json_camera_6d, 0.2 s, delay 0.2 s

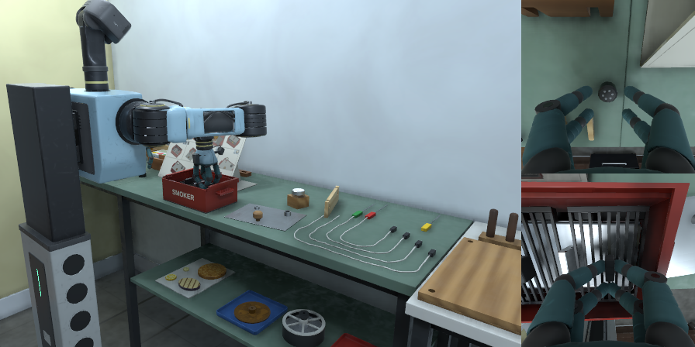R -191 43 1478, 3 97 25, 78 13 -62, 5, tips 18 -9 130, 19 13 131, -19 5 130, -19 -4 130. L -530 -35 1848, 0 97 26, 77 17 -62, 41, tips 19 29 131, 19 -29 131, -19 -29 131, -19 29 131. Base. Camera 502, 1 -97 -26
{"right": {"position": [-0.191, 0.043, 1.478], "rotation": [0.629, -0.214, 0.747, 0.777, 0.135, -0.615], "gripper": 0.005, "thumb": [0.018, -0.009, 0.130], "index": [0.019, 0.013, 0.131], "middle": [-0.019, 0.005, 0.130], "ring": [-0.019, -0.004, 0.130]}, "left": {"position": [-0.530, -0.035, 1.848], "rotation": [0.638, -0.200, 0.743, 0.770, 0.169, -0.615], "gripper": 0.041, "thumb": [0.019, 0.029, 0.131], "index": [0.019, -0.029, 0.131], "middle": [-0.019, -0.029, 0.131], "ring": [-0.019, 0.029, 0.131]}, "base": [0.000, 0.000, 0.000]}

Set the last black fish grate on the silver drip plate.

{"right": {"position": [-0.191, 0.045, 1.479], "rotation": [0.629, -0.204, 0.751, 0.777, 0.133, -0.615], "gripper": 0.000, "thumb": [0.018, 0.014, 0.118], "index": [0.020, -0.023, 0.106], "middle": [-0.019, -0.028, 0.105], "ring": [-0.019, 0.028, 0.104]}, "left": {"position": [-0.530, -0.032, 1.849], "rotation": [0.638, -0.199, 0.744, 0.770, 0.169, -0.615], "gripper": 0.039, "thumb": [0.019, 0.026, 0.131], "index": [0.019, -0.027, 0.131], "middle": [-0.019, -0.027, 0.131], "ring": [-0.019, 0.026, 0.131]}, "base": [0.000, 0.000, 0.000]}
